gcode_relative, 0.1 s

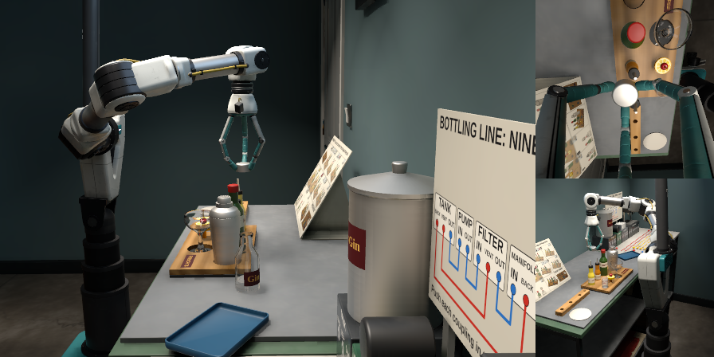R 521 -261 244, -1 2 -100, -84 54 2, 35, tips 0 -24 199, 21 12 199, -20 13 199. Base. Camera 609 -1650 481, -1 98 -19, 100 1 -2

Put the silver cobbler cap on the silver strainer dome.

G91 G1 X-3.8 Y-23.8 Z1.0 A0.0 B0.0 C0.0 S20.2
